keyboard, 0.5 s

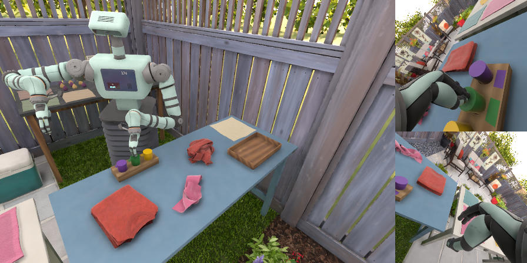R -659 492 766, 0 100 0, 38 0 -93, 44, tips 12 11 104, 18 67 105, 4 68 105. L -311 678 823, 0 100 0, -21 0 98, 0, tips 12 -37 103, 20 -38 104, 4 -40 104. Base. Camera 775, 2 53 85, 100 -4 0

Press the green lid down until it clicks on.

R> x1 L> f1 w1 index 1 -3 1
